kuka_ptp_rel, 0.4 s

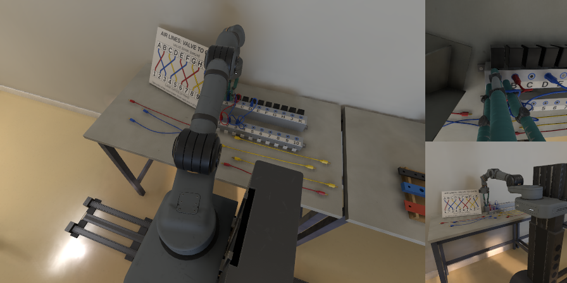R joints 79 5 69 40 -24 85 -62, 143 -660 84, 1 1 -100, -73 -68 -1, 27. Torso joints 837. Base. Camera -37 100 800, 19 -54 -82, -95 -32 0

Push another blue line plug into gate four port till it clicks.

PTP_REL {A1 -0.30, A2 0.38, A3 -6.39, A4 3.15, A5 -0.75, A6 3.63, A7 -1.14}
GRIP(29.9)
